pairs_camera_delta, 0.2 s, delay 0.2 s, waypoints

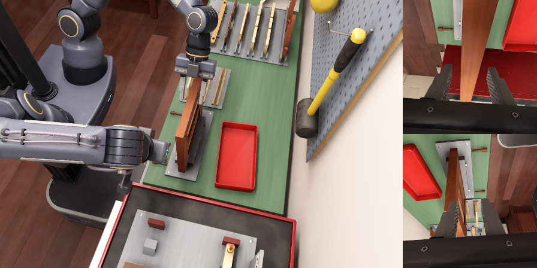R -121 36 786, 9 5 99, -97 -20 10, 31. L -29 -108 925, -14 87 47, 97 21 -9, 48. Base. Camera 972, 3 -53 -85

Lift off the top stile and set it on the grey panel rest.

R: position x=+0 y=+0 z=+0 rotation rx=-0.1 ry=+0.1 rz=+0.2 | L: position x=-5 y=+27 z=+16 rotation rx=+0.0 ry=+0.4 rz=-0.3 grip=-45 | base forward=+0 left=+0 turn_left=+0.0
